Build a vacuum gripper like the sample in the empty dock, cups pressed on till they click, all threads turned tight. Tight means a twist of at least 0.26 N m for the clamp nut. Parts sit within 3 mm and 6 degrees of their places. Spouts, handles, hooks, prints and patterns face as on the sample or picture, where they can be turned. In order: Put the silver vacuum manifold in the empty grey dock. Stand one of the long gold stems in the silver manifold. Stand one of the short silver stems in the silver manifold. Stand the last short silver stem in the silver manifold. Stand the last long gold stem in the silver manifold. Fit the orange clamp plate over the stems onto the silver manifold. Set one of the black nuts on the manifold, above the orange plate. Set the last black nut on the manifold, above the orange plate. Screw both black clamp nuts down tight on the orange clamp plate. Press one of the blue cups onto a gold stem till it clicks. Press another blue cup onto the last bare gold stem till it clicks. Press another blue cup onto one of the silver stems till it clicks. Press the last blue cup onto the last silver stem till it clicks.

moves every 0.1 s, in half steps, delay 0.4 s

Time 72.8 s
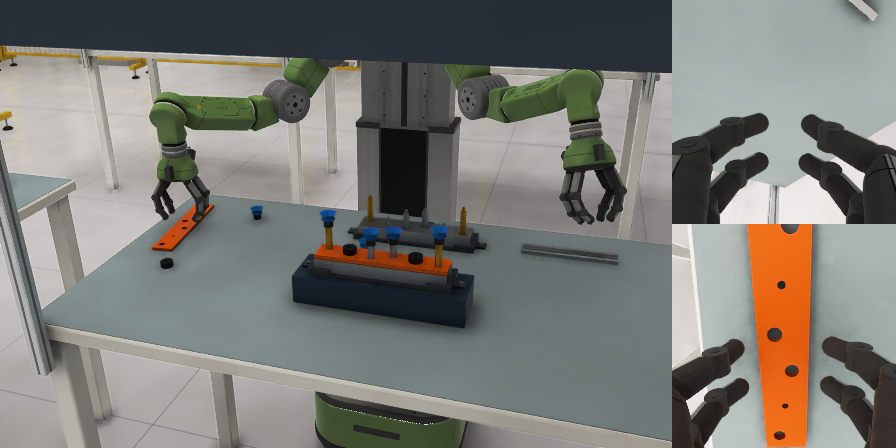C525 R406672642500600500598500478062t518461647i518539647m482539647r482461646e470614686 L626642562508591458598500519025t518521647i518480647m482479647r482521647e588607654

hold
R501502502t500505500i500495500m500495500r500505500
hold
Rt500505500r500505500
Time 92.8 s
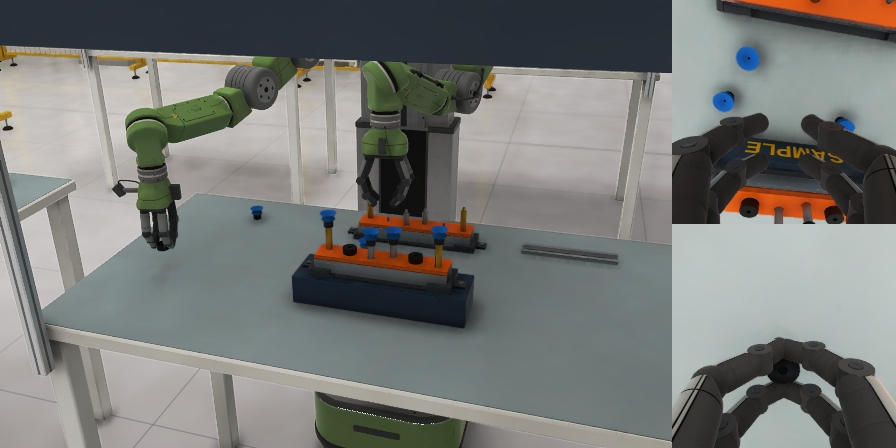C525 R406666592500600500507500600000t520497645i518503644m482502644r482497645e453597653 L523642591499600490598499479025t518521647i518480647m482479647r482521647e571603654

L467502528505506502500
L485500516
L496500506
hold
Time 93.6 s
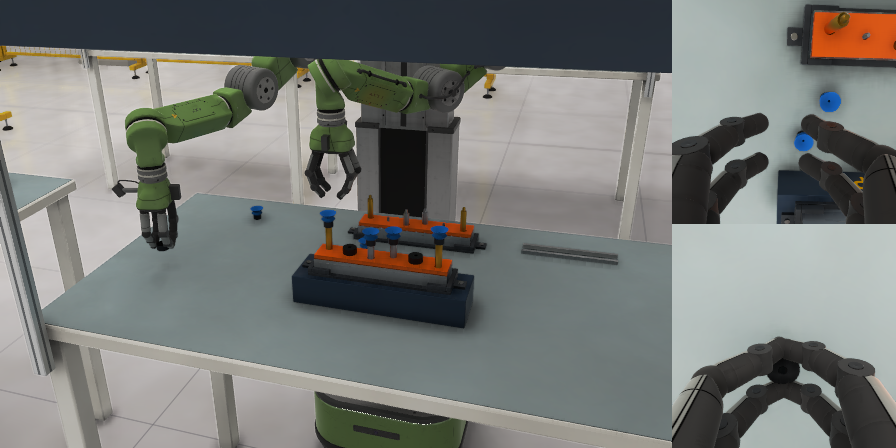C525 R406666592500600500507500600000t520497645i518503644m482502644r482497645e453597653 L499644608500600500595500468025t518521647i518480647m482479647r482521647e561601652

R505496502 L506498499
hold
Re496488495
Rt498520488i500472482 L503500503
Rt498519488i500473482
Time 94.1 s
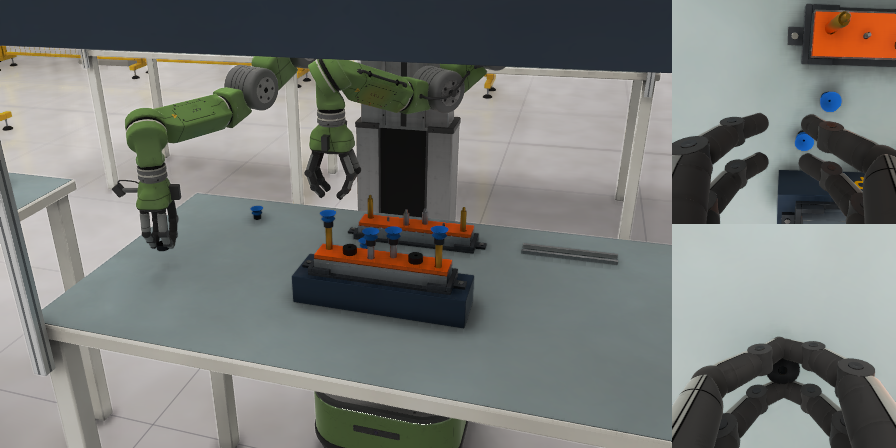C525 R406666592500600500507500600000t520497645i518503644m482502644r482497645e453597653 L499644608500600500595500468025t518521647i518480647m482479647r482521647e561601652

R503498501r500528482
B495505500
B487514500
L506498504500500500500 B478525500
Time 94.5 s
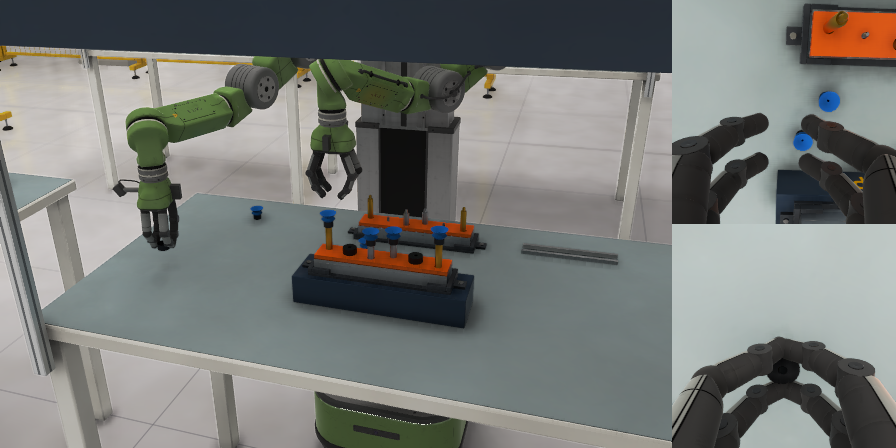C525 R406666592500600500507500600000t520497645i518503644m482502644r482497645e454596653 L500644608500600500595500468025t518521647i518480647m482479647r482521647e561601652

L514494507 B471534500
Ri500472482r500528481 B465541500
Rt499520487i500472481m500472481r500529480 B461546500
Rt499519488i500473482m500473482r500528481 B458548500
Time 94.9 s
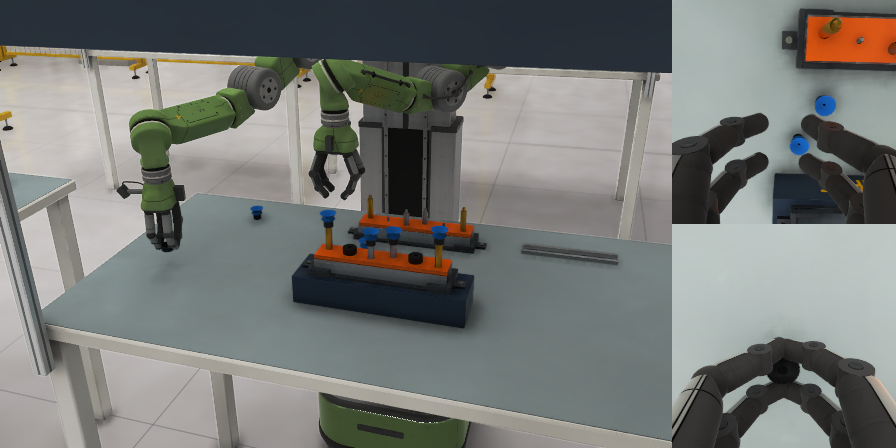C525 R409667594501600500507500600000t520497645i518503644m482502644r482497645e457596655 L503644610500600500595500468025t518521647i518480647m482479647r482521647e564601653

B459547499
B462544499
B466539500
B471532500
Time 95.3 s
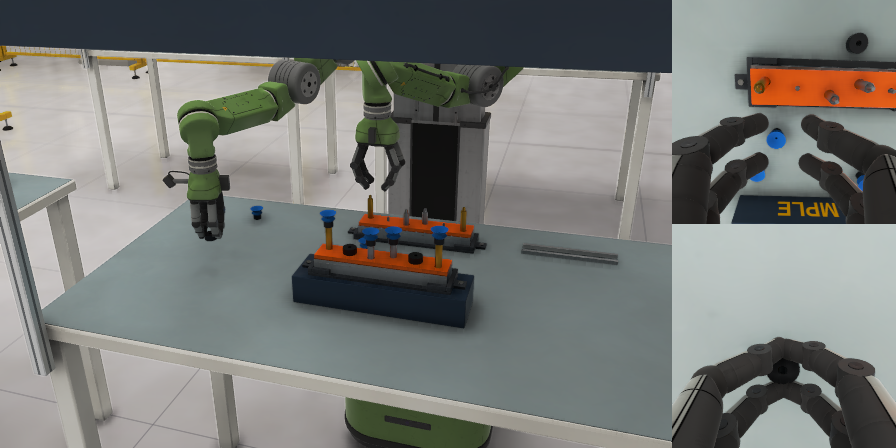C525 R434665603500600500506500600000t520497645i518503644m482502644r482497645e478597663 L527644619500600500595500468025t518521647i518480647m482479647r482521647e585601662

B479523500
B488514500
Ri500472482
Ri500473482
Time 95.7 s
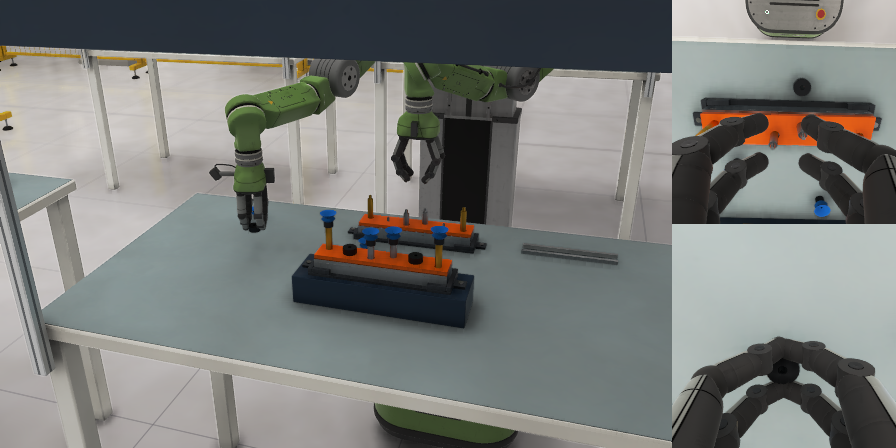C525 R456665613500600500507500600000t520497645i518503644m482502644r482497645e501596673 L549644629500600500595500468025t518521647i518480647m482479647r482521647e608601671

hold
hold
hold
hold
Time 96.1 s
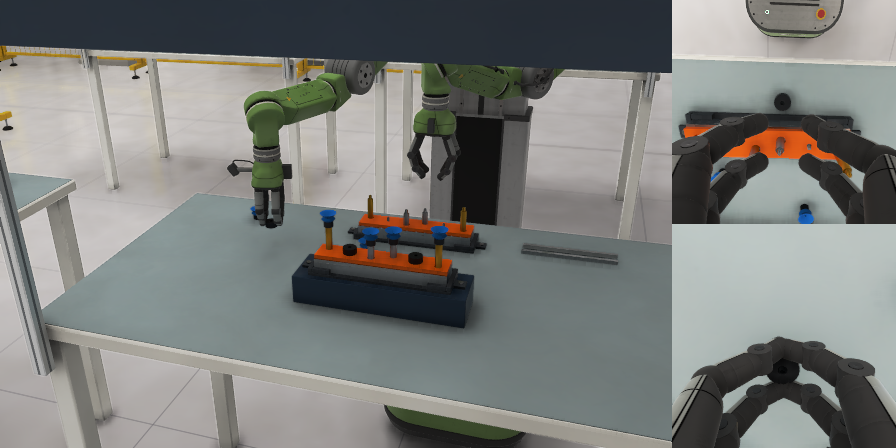C525 R463665616499600500507500600000t520497645i518503644m482502644r482497645e509596676 L556643631499600500595500468025t518521647i518480647m482479647r482521647e616601674

hold
hold
Rt498520488i500472482
Rt498519488i500473482
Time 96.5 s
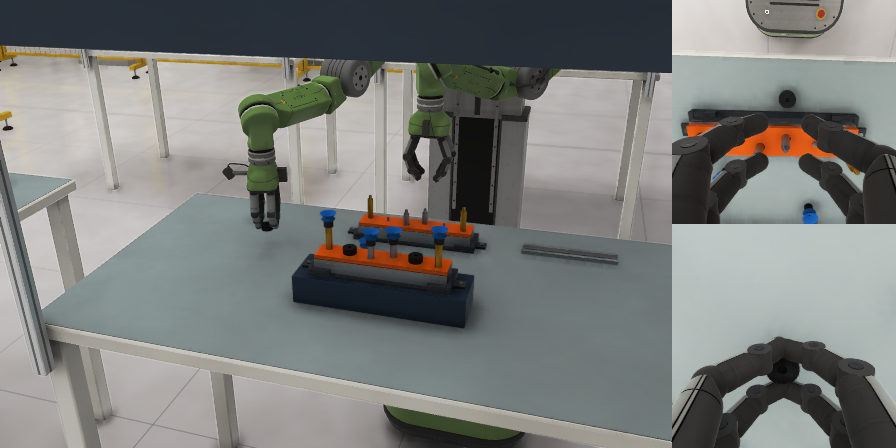C525 R461666615500600500507500600000t520497645i518503644m482502644r482497645e509596676 L554644631500600500595500468025t518521647i518480647m482479647r482521647e616601674

L500504500
L503516503
L503534503
L503556501
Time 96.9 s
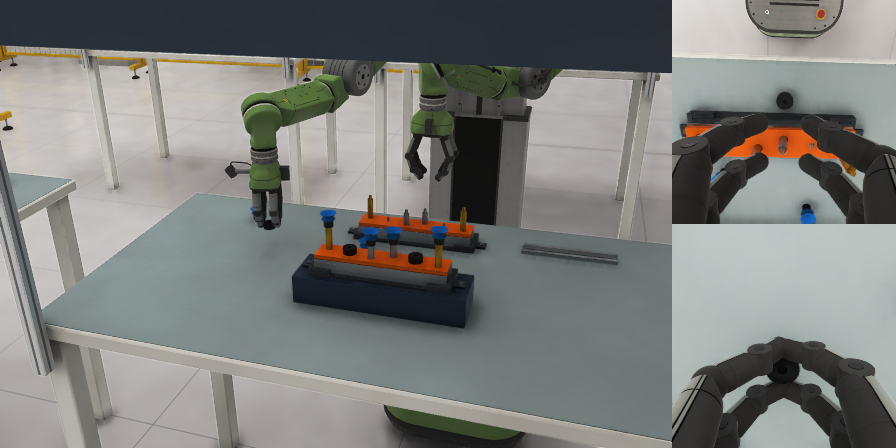C525 R462666615500600500507500600000t520497645i518503644m482502644r482497645e509596676 L555644631500600500595500468025t518521647i518480647m482479647r482521647e616601674

L502568499
L500566500
L500552500
L501534502
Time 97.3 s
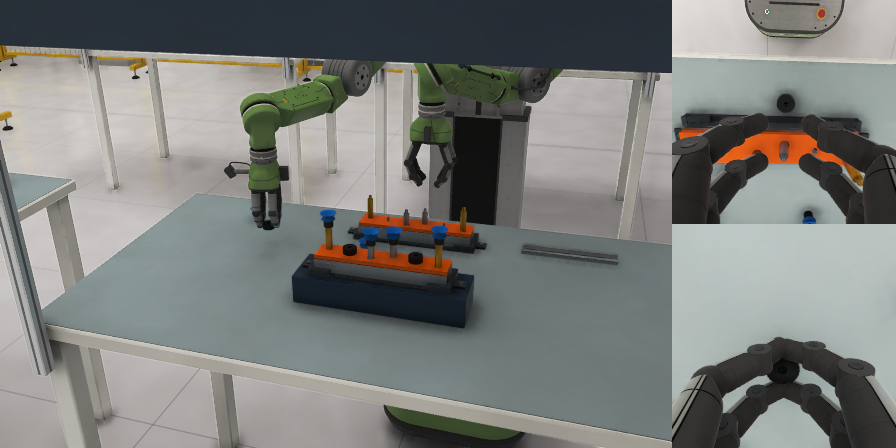C525 R461666615500600500507500600000t520497645i518503644m482502644r482497645e509596676 L555649631500600500595500468025t518521647i518480647m482479647r482521647e616603675

L503518501
hold
hold
hold
